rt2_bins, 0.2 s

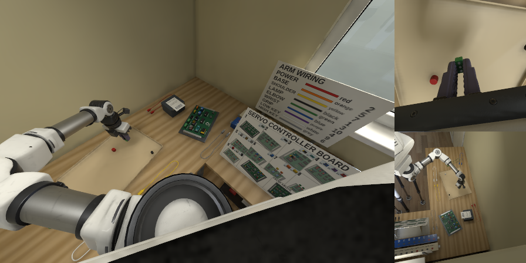R 711 256 81, 0 0 -100, -46 -89 0, 11. Base. Head -15 55. Camera 240 -19 688, 56 -15 -82, -26 -97 0

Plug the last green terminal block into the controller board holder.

0 139 83 128 129 128 120 255 128 128 128 128 128
